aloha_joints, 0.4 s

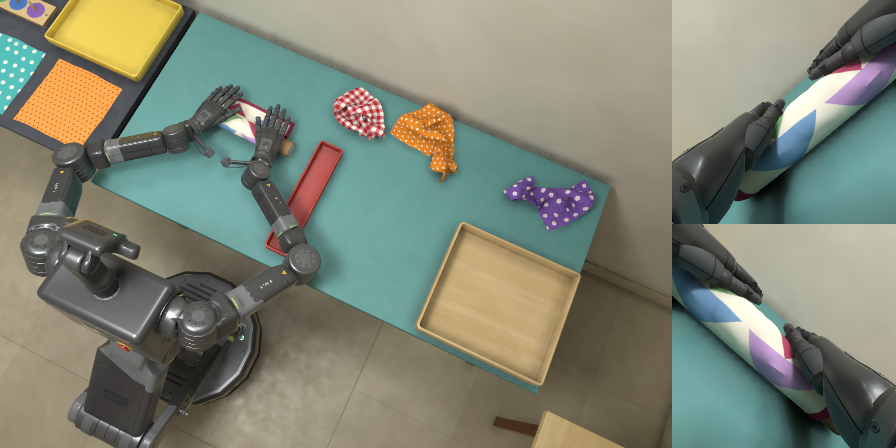R joints 73 29 -76 88 14 -49 64, 682 -76 -6, 43 9 -90, 88 19 44, 30, tips 55 104 75, 27 144 97, 4 154 102, -17 145 98, -40 123 85. L joints 71 30 -73 87 14 -48 62, 687 88 -6, 43 -9 -90, -88 19 -44, 30, tips 56 -104 74, 27 -143 96, 4 -153 102, -17 -145 97, -40 -123 86. Torso joints 187. Base. Camera 75 -577 1626, 26 11 -96, 42 -91 1
[1.243, 0.525, -1.272, 1.518, 0.250, -0.844, 1.074, 0.31, 0.056, -0.104, 0.074, 0.027, -0.143, 0.096, 0.004, -0.153, 0.102, -0.017, -0.145, 0.097, -0.040, -0.123, 0.086, 1.271, 0.513, -1.322, 1.529, 0.241, -0.858, 1.125, 0.31, 0.055, 0.104, 0.075, 0.027, 0.144, 0.097, 0.004, 0.154, 0.102, -0.017, 0.145, 0.098, -0.040, 0.123, 0.085, 0.187, 0.000, 0.000, 0.000]

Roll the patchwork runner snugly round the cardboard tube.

[1.256, 0.497, -1.272, 1.446, 0.266, -0.805, 1.050, 0.31, 0.055, -0.104, 0.074, 0.027, -0.144, 0.096, 0.004, -0.153, 0.102, -0.017, -0.145, 0.097, -0.040, -0.122, 0.086, 1.284, 0.485, -1.321, 1.458, 0.258, -0.820, 1.102, 0.31, 0.056, 0.104, 0.075, 0.027, 0.143, 0.097, 0.004, 0.153, 0.102, -0.017, 0.145, 0.097, -0.040, 0.122, 0.086, 0.187, 0.000, 0.000, 0.000]
